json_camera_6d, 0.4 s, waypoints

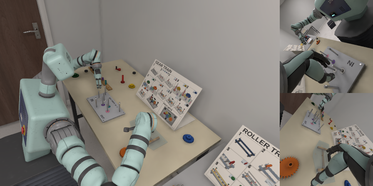R 0 198 885, -7 81 59, 2 -59 81, 81, tips 13 -10 103, 18 89 104, 3 90 105. L -282 -51 1216, -5 81 58, -38 -55 74, 27, tips 12 -20 104, 20 -59 105, 6 -59 105. Base. Camera 807, 7 -81 -59
{"right": {"position": [0.000, 0.198, 0.885], "rotation": [-0.997, -0.068, -0.031, 0.015, -0.587, 0.809], "gripper": 0.081, "thumb": [0.013, -0.010, 0.103], "index": [0.018, 0.089, 0.104], "middle": [0.003, 0.090, 0.105]}, "left": {"position": [-0.282, -0.051, 1.216], "rotation": [-0.922, 0.187, -0.338, -0.383, -0.549, 0.742], "gripper": 0.027, "thumb": [0.012, -0.020, 0.104], "index": [0.020, -0.059, 0.105], "middle": [0.006, -0.059, 0.105]}, "base": [0.000, 0.000, 0.000]}

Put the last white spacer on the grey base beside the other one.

{"right": {"position": [0.000, 0.198, 0.886], "rotation": [-0.997, -0.068, -0.031, 0.015, -0.586, 0.810], "gripper": 0.081, "thumb": [0.013, -0.010, 0.103], "index": [0.018, 0.089, 0.104], "middle": [0.003, 0.090, 0.105]}, "left": {"position": [-0.296, -0.090, 1.271], "rotation": [-0.671, 0.399, -0.625, -0.739, -0.429, 0.519], "gripper": 0.027, "thumb": [0.013, -0.019, 0.104], "index": [0.020, -0.059, 0.105], "middle": [0.005, -0.059, 0.105]}, "base": [0.000, 0.000, 0.000]}
